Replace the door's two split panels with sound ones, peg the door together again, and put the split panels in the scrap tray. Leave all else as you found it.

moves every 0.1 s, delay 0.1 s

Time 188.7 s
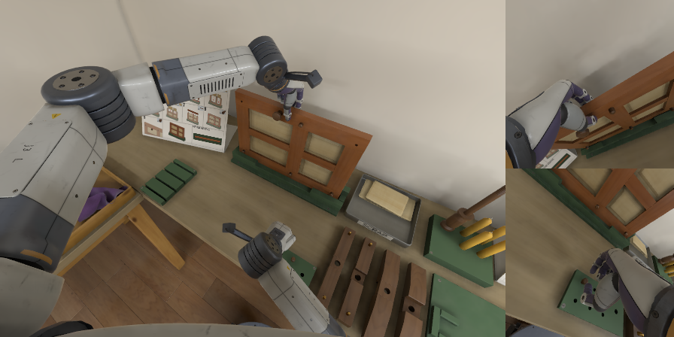C551 R515662310500600500556500583011t517529606i518566608m507544574r490540566l478539560e557634230 L529594382510600501446506416019t512467625i523434628m504434629r490460566l478461559e437548323 E504550

R500510500
R500507500
R500505500
hold
hold
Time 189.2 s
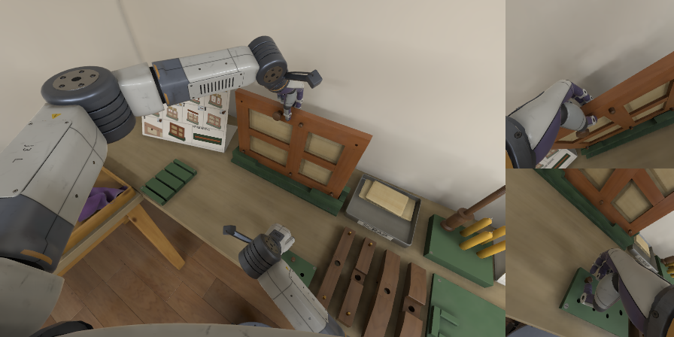C551 R516666310501600499555501583011t517529606i518566608m507544574r490540566l478539560e557634229 L529594382510600501446506416019t512467625i523434628m504434629r490460566l478461559e437548323 E504550

hold
Rt500505500i500495500
hold
Ri500495500
Ri501495500
Ri501495500
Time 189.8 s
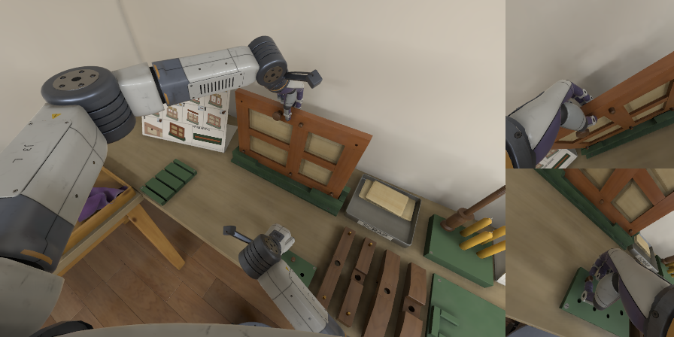C551 R516667310501600499555501583004t517533606i518561608m507544574r490540566l478539560e557634229 L529594382510600501446506416019t512467625i523434628m504434629r490460566l478461559e437548323 E504550

Rt500498500i500499500
Rt501505497i501495497m500500499r500500499l500500499
Rt502513492i502489492m500500497r500500497l501500497
Rt503518489i504484489
Ri503485490m500500497r500500497l501501497
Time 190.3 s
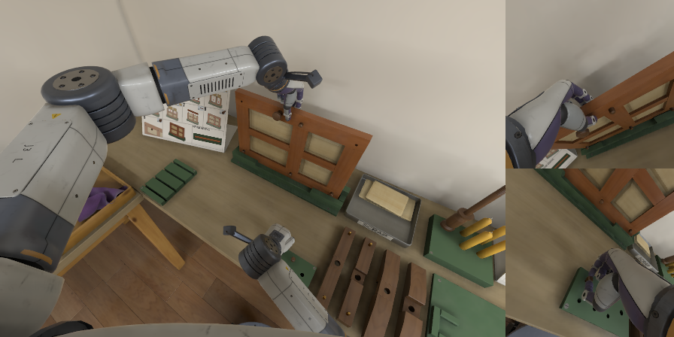C551 R516667310501600499555501583002t517534606i518557607m507544573r490540565l479539558e557634229 L529594382510600501446506416019t512467625i523434628m504434629r490460566l478461559e437548323 E504550

R500496500t503519490i504483490m500500497r500500497l501501497
R500489500m500500497
R499481501501499499500m500500497r500500497l500500498
R497476503503497495500t502519488i504482488m500500497l500500498e498500511
R493471506505495491500m500500497r500501497l500500498e496500518
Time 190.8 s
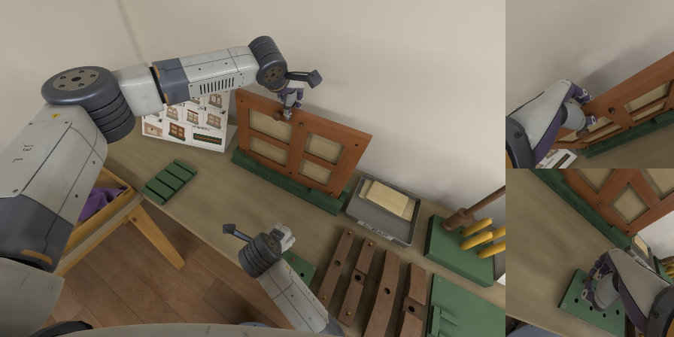C551 R516663310501600499555500584001t518535606i518557608m507544568r490540560l479540554e557634230 L529594382510600501446506416019t512467625i523434628m504434629r490460566l478461559e437548323 E504550

R489466511506493487500e492499525 L500501500
R484464515507492485500m500500497r500501498l500501499
R481466518508491483500e488495536
R479468520508491483500e494492546
R479470522508491484500m500501499r500501499l500501499e498487554
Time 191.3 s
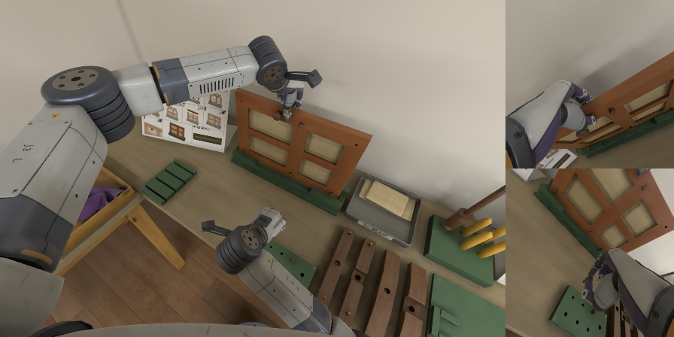C551 R510646316523597512542479588001t518535606i518557608m507544564r490541557l479541552e552633243 L529594382510600501446506416019t512467625i523434628m504434629r490460566l478461559e437548323 E504550

R478471524508490484500e498482558
R477473524508490484500e497478558
R477474524508491484500r499501499e493476550
R477474525508491484500e488478539
R477475525507491484500e485480529
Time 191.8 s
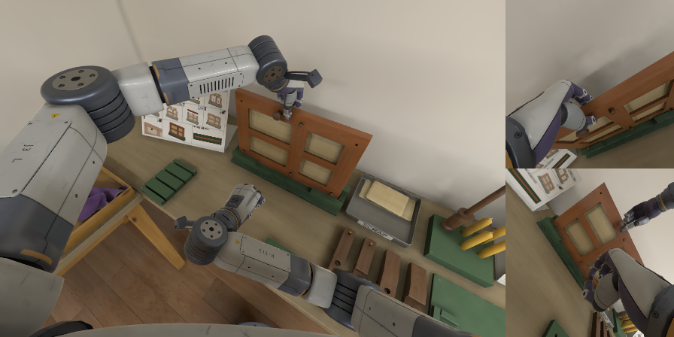C551 R500631329546583531518457589001t518535606i518557608m507545563r490542556l478542551e550624270 L529594382510600501446506416019t512467625i523434628m504434629r490460566l478461559e437548323 E504550

R477475525508491484500e486481525
R478475526508490484500
R479477527508490485500
R479477528508490485500
R479478529508490484500
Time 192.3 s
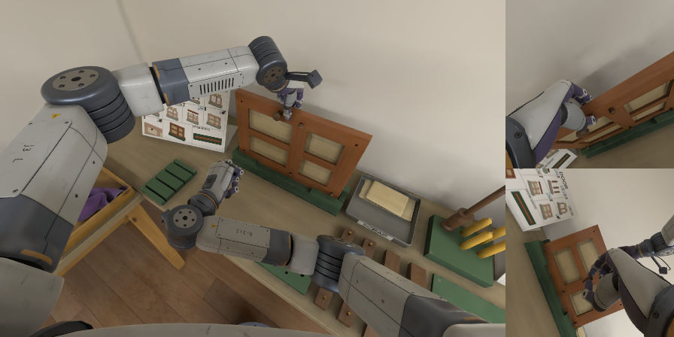C551 R489617343560562550489444582001t518535606i518557608m507545563r490543556l478542551e543614284 L529594382510600501446506416019t512467625i523434628m504434629r490460566l478461559e437548323 E504550

R480479530508490484500
R482480531508490484500
R484481533509490484500e498479519
R486484535509490484500e499478519
R489486537508491484500
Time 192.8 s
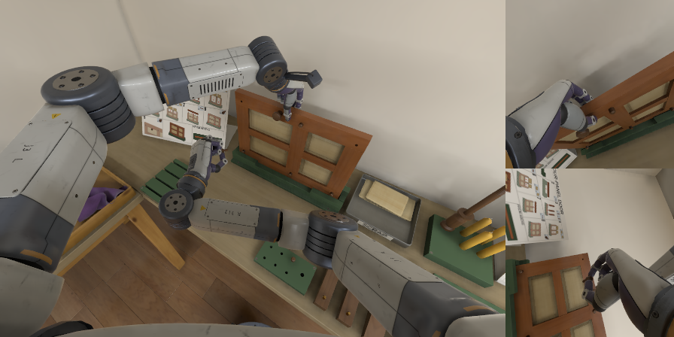C551 R479606359565535567460441570001t518535606i518557608m507545563r490543556l478542551e539604293 L529594382510600501446506416019t512467625i523434628m504434629r490460566l478461559e437548323 E504550

R492488539508490484500
R497490539508490485500
R503493539507490485500
R508496535506492488500
R511499528504495492500
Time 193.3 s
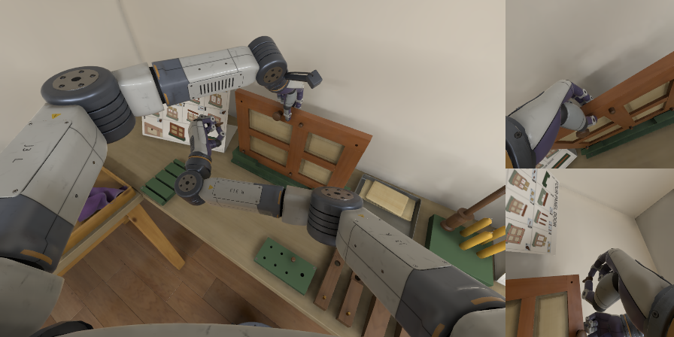C551 R476598379559507580434447553001t518535606i518557608m507545563r490543556l478542551e541594301 L529594382510600501446506416019t512467625i523434628m504434629r490460566l478461559e437548323 E504550

R511500520502497496500
R508500512
R505500506
hold
hold
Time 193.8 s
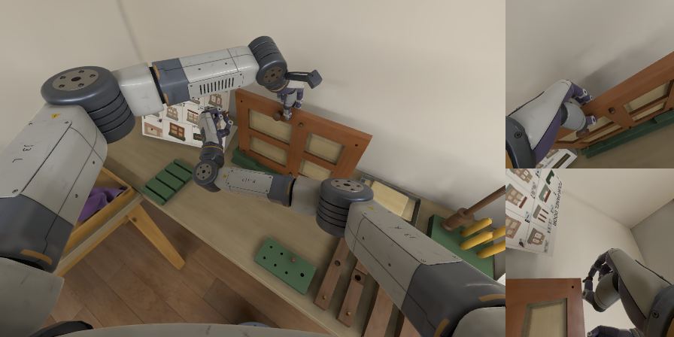C551 R479598388555499583427451548001t518535606i518557608m507545563r490543556l478542551e545592303 L529594382510600501446506416019t512467625i523434628m504434629r490460566l478461559e437548323 E504550

hold
R508500510502499499500e506494504
R516500520503498498500
R521500526504497498500
R519500524503497498500
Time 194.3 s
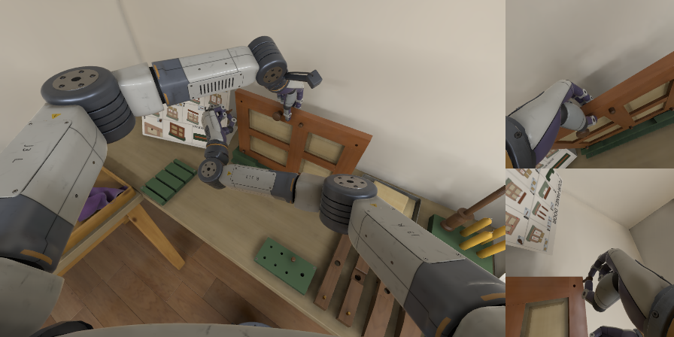C551 R483597392554497584426450546001t518535606i518557608m507545563r490543556l478542551e548590304 L529594382510599501446506416019t512467625i523434628m504434629r490460566l478461559e437548323 E504550

R513500517
R506499510
R502499504t501518489r500501500
hold
hold
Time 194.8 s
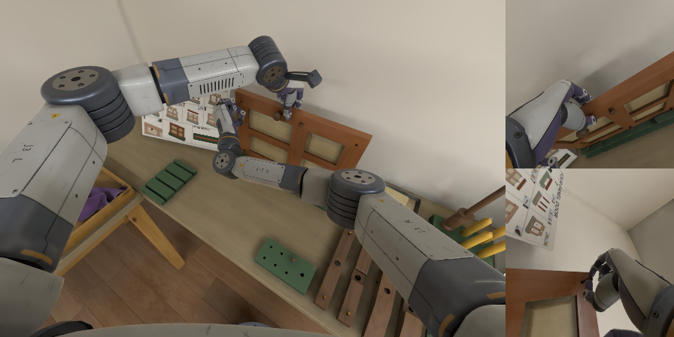C551 R488597399552493585424451542001t518535606i518557608m507545563r490543556l478542551e550588305 L529594382510599501446506416019t512467625i523434628m504434629r490460566l478461559e437548323 E504550

hold
hold
R501500502501500499500
R502500503502501499500
R503500504
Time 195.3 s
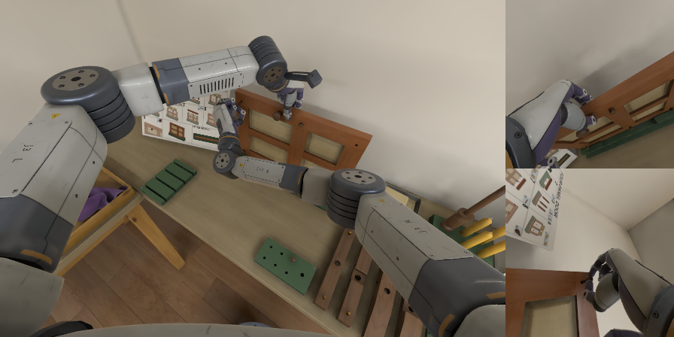C551 R488597399552493585424451542001t517535606i518558608m507545563r490543556l478542551e550588305 L529594382510599501446506416019t512467625i523434628m504434629r490460566l478461559e437548323 E504550

R503500505
R503500505
R503500504
hold
hold
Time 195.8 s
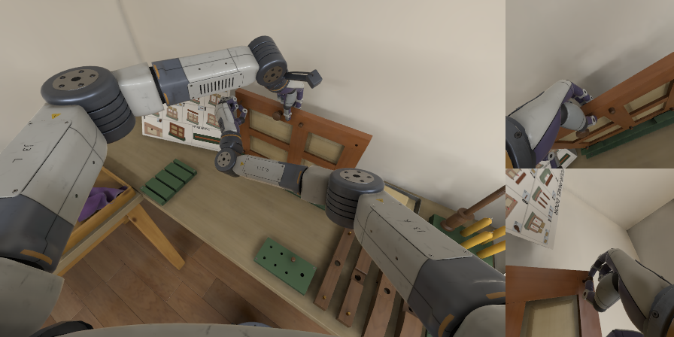C551 R490597401553492585424451542001t517535606i518558608m507545563r490543556l478542551e549588306 L529594382510599501446506416019t512467625i523434628m504434629r490460566l478461559e437548323 E504550

hold
R503500504
R505500508
R507499510
R507500509
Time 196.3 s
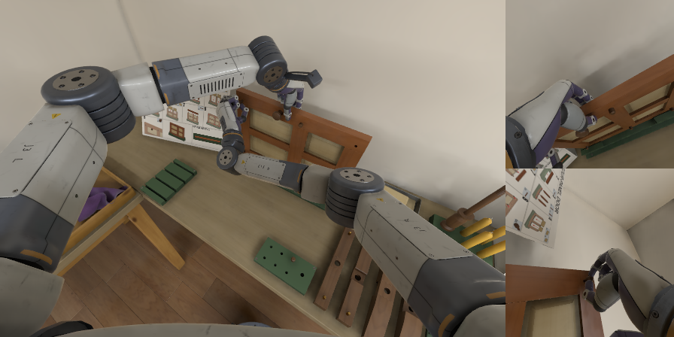C551 R491597403552492585424451542001t517535606i518558608m507545563r490543556l478542551e549588306 L529594382510599501446506416018t512467625i523433628m504433629r490460566l478461559e437548323 E504550

R508500510499500500500
R508500511
R509499512
R510499512 Lt503496499
R510499512 Lt503495499
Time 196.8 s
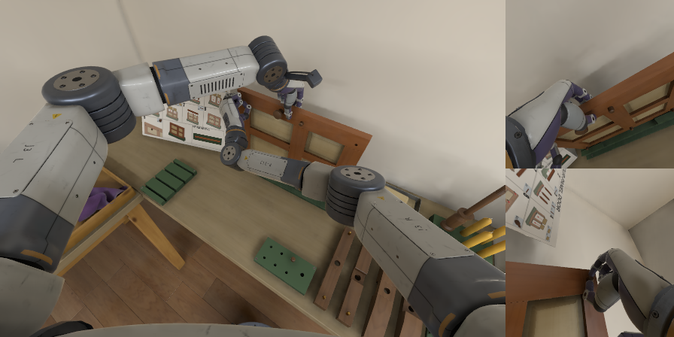C551 R493597407552493585424451542002t516535605i519558608m507545563r490543556l478542551e549587306 L529594382510599501446507416018t512463624i523430628m504430630r490460566l478461559e437548323 E504550

R509499511 Lt504493498
Lt505491498
Lt505488496
Lt505486495
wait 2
R505500504t502510496i502490495
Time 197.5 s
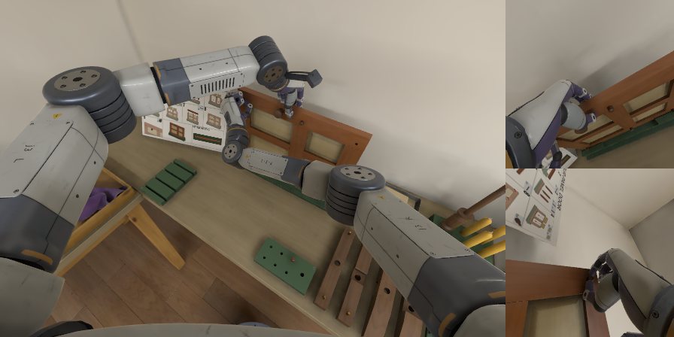C551 R493597408552493585424451542002t516535605i519558607m507545563r490543556l478542551e549586307 L529594383510599501446507416018t515461624i523428629m504428630r490460566l478461559e437548323 E504550

R502500499t499500500i500499500
R499500496t500497501i500502500 Lt500501501
R497499493t500495501i499504500
R495499490t500493501i499507500m500499503r500499502l500499501 Lt500496499
R493500488t501492501i499507500m500499507r500500504l501497503e502500500 Lt501487497
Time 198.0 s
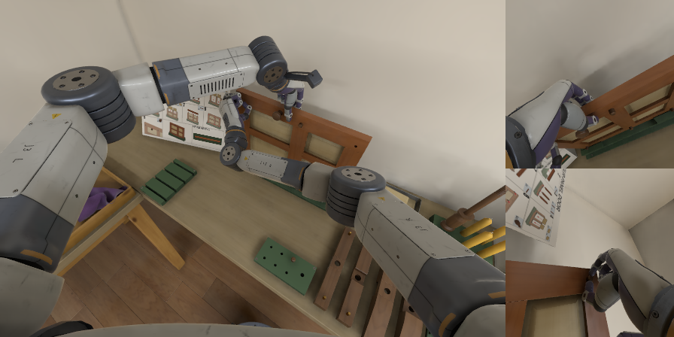C551 R492596405552493585424451543006t516532605i518561608m507545563r490543556l478542551e550587306 L529594382510599501446506416020t514470626i522436628m504435628r490460566l478461559e437548323 E504550

R488501481499501502500t501495501i499504500m500498507r500499505l501498505e499502499 Lt502481495
R484501473498502505500t501500500m500500506r500497505 Lt502476493
R486502464495505510500m500500505r500497504l500500502
R491504457493507513500t500502500r500498503l500500502
R498506454492509515500r500500502
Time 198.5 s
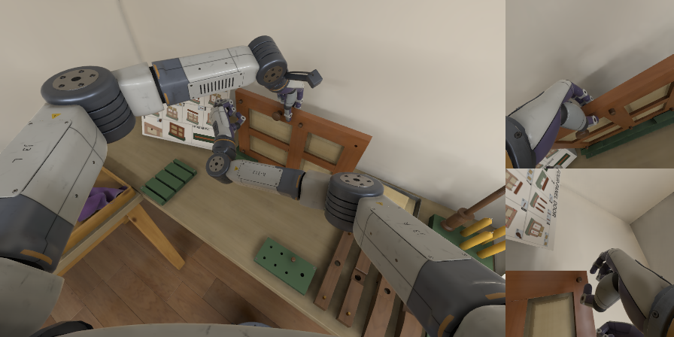C551 R487597392556502583431446548012t517528606i517566608m507543573r490540563l478539556e550590304 L529594382510599501446506416019t515469626i522435628m504435628r490460566l478461559e437548323 E504550

R504508454492509516500r500500502l501500502e501519488
R509509455492509516500e503518488
R512509456492509516500r500500502l500500502
R514510456492510516500
R516511457492510515500l500500501
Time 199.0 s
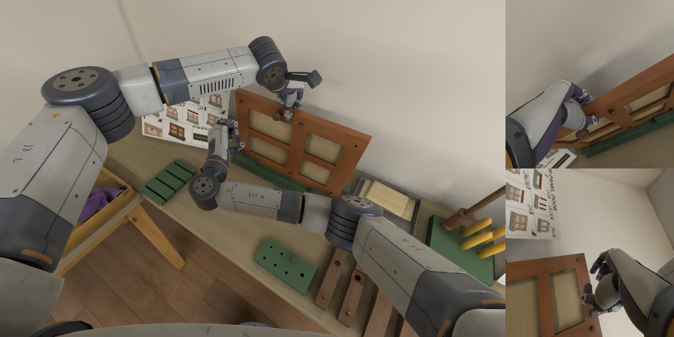C551 R490603369563530571456438565011t517528606i517566608m507543574r490540566l479539559e551600298 L529594382510599501446506416019t515469626i522435628m504435629r490460566l478461559e437548323 E504550

R517512459492509515500
R518514460492509515500
R519515460492510516500e502528471
R520517461492510516500e499535460
R521519462492509516500e498537452
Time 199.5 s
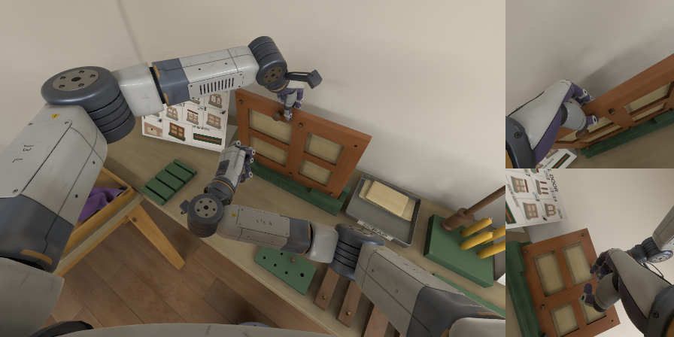C551 R499610347561557556484440579011t517528606i517566608m507543574r490540566l478539559e553612287 L529594382510599501446506416019t515469626i522435628m504435629r490460566l478461559e437548323 E504550

R522520463492509515500e496536445
R523521464492509515500e495531444
R523523466492509515500e495525442
R524525467492509515500e501519449
R525526468491509515500e508513457
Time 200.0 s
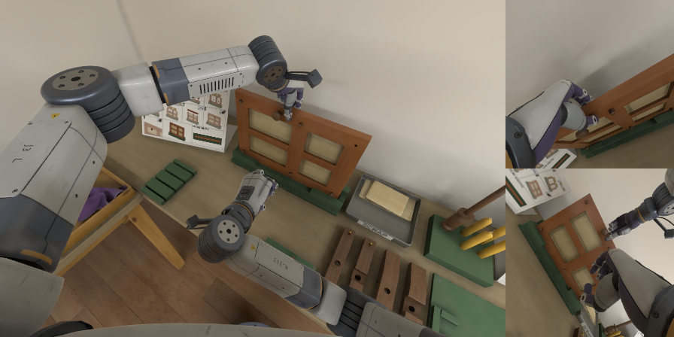C551 R510622328549579537512452587011t517528606i517566608m507543574r490540566l478539559e552629260 L529594382510599501446506416019t515469626i522435628m504435629r490460566l478461559e437548323 E504550

R525527470492509515500e514509463
R525528471492509515500e516507463
R525530471492509515500e517505462
R524530472491509516500e518503461
R523532474491509516500e518501461
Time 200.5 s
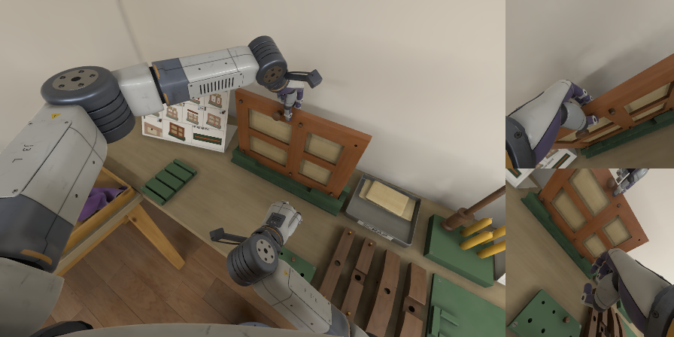C551 R522637312529594519536471589011t517528606i517566608m507543574r490540566l478539559e559634239 L529594382510599501446506416019t515469626i522435628m504435629r490460566l478461559e437548323 E504550

R522535476492509515500e520499463
R520538479492509515500e523497469
R516537483492508514500e521495473
R510533490494506511500e514496480
R505527495496504507500
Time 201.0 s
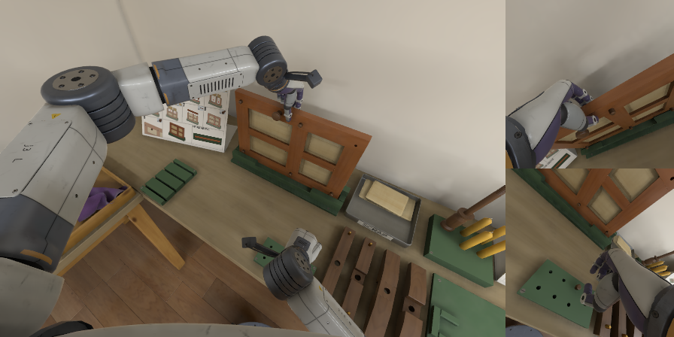C551 R531655300505600502553496585011t517528606i517566608m507543574r490540566l478539559e570633222 L529594382510600501446506416019t515469626i522435628m504435629r490460566l478461559e437548323 E504550

R501518499
R500510500
hold
hold
hold
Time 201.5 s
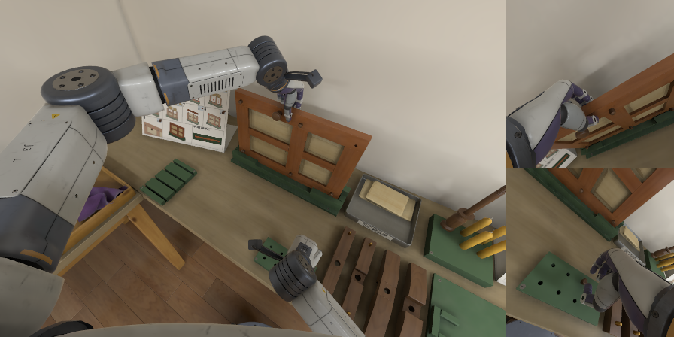C551 R531662300501600500555500583011t517528606i517566608m507543574r490540566l478539559e572632218 L529594382510599501446506416019t515469626i522435628m504435629r490460566l478461559e437548323 E504550

R500505501
R500510501
R501511500
R501509499
R500507500
R499505500
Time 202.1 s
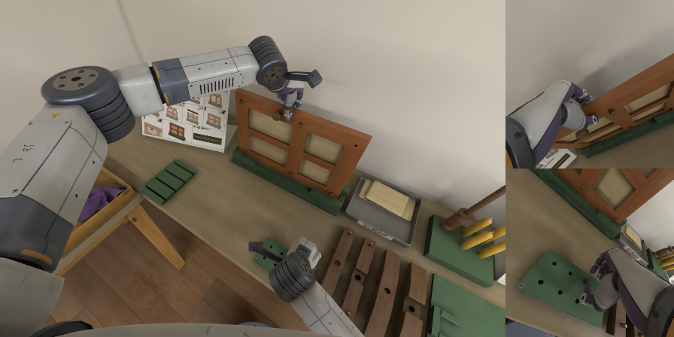C551 R532665300501600500555500583011t517528606i517566608m507543574r490540566l478539559e572632217 L529594382510600501446506416019t515469626i522435628m504435629r490460566l478461559e437548323 E504550

hold
R500501500
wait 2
Rt500505500i500495500
hold
Ri500495500
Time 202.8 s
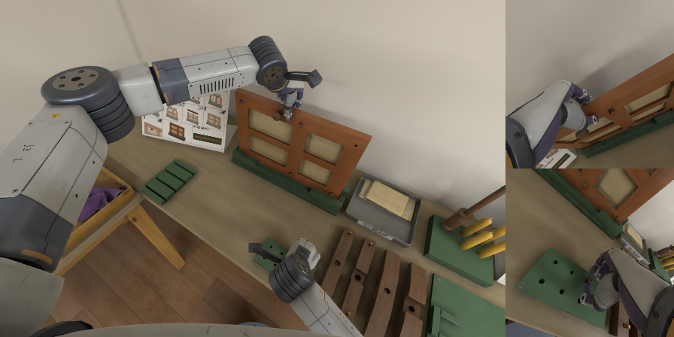C551 R531667300501600500555500583010t517529606i517565608m507543574r490540566l478539559e572632217 L529594382510599501446506416019t515469626i522435628m504435629r490460566l478461559e437548323 E504550

Ri501495500
Ri500495500
Rt501496500i501495500
Rt501501498i501497498r500501499
Rt502511495i502492495m500500498r500500497l500501498
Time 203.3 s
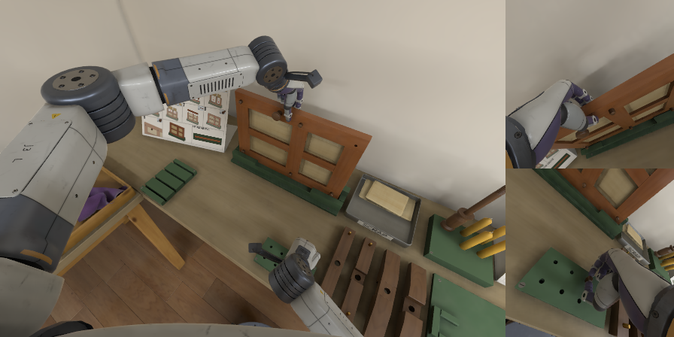C551 R531667300501600500555500583004t517532607i518558608m507543574r490540566l478539559e572632217 L529594382510599501446506416019t515469626i522435628m504435629r490460566l478461559e437548323 E504550

Rt502519491i503487491m500500497l501500497
Rt502519490i503485490m500500497r500500497l501501497
R500496500t502520489i504483489m500500497r500500497l501501498
R500490500i504482489m500500497r500500497l501501498
R500483500501500499500i504482488m500500497r500500497l500500498
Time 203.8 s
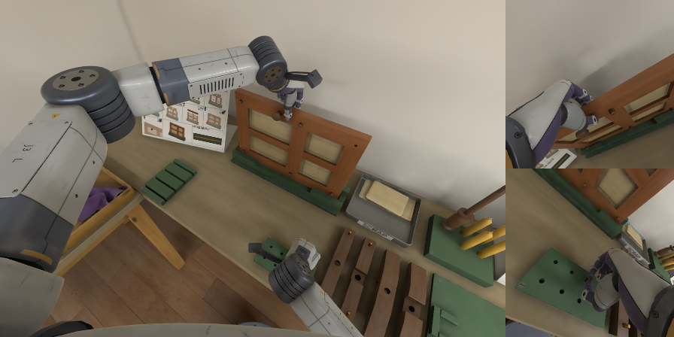C551 R531666300501600500555500583001t518534606i518557608m507544570r490540562l479540556e572632217 L529594382510599501446506416019t515469626i522435628m504435629r490460566l478461559e437548323 E504550

R500479500504500497500m500500497r500500497l500500498
R500475500508500495500e502500503
R500472501513500492500t501516491i503485490m500500497r500501497l500501498
R501469503515500490500t501511494i502489494m500500497l500501498
R503468504516500489500m500500497r500501498l500501498
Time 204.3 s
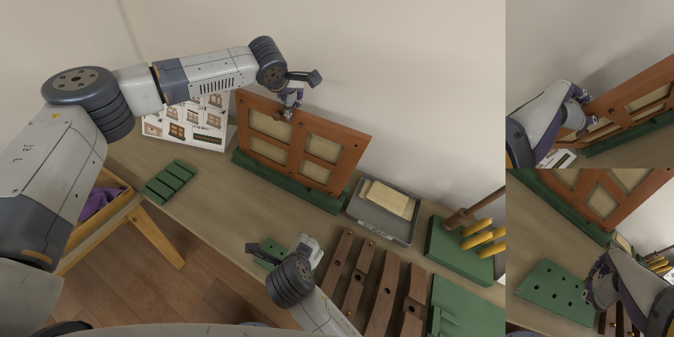C551 R532655300507599510555487583001t518534606i519557608m507544566r490540559l479541553e572632218 L529594382510599501446506416019t515469626i522435628m504435629r490460566l478461559e437548323 E504550

R504468505516500489500t501513493i502488492m500501498r500501499
R505469506516500489500t502515492i503486491e507499507
R506470508516500489500t502517490i502484489r500501499e509499509
R507471509517500489500t503518489i499483488r499501499e510499509
R508471509517500489500t504519488r499502499e510499509
